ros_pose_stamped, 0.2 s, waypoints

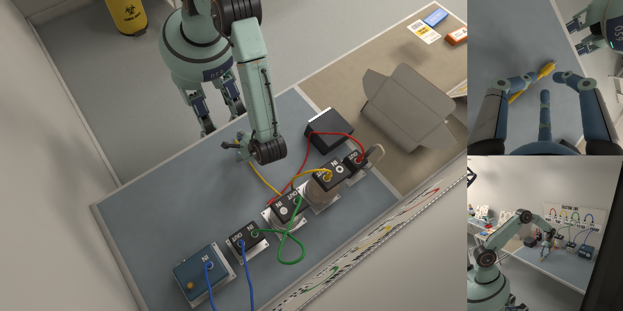R 412 -137 44, -52 5 -85, -34 90 26, 30, tips 0 -23 146, 20 12 147, -20 12 147. Base. Camera 785 -415 991, -35 22 -91, 57 82 -2
pose: {position: {x: 0.4122, y: -0.1367, z: 0.0444}, orientation: {x: 0.205, y: -0.940, z: -0.082, w: 0.260}}
gripper: {position: 0.0303}
thumb: {thumb_x: 0.0000, thumb_y: -0.0232, thumb_z: 0.1465}
index: {index_x: 0.0196, index_y: 0.0115, index_z: 0.1465}
middle: {middle_x: -0.0203, middle_y: 0.0117, middle_z: 0.1468}
base: {forward: 0.0000, left: 0.0000, turn_left: 0.000}

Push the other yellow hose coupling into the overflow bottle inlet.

pose: {position: {x: 0.4017, y: -0.1419, z: 0.0276}, orientation: {x: 0.203, y: -0.935, z: -0.085, w: 0.277}}
thumb: {thumb_x: 0.0000, thumb_y: -0.0226, thumb_z: 0.1464}
index: {index_x: 0.0195, index_y: 0.0115, index_z: 0.1466}
middle: {middle_x: -0.0210, middle_y: 0.0122, middle_z: 0.1468}
base: {forward: 0.0001, left: -0.0001, turn_left: 0.000}
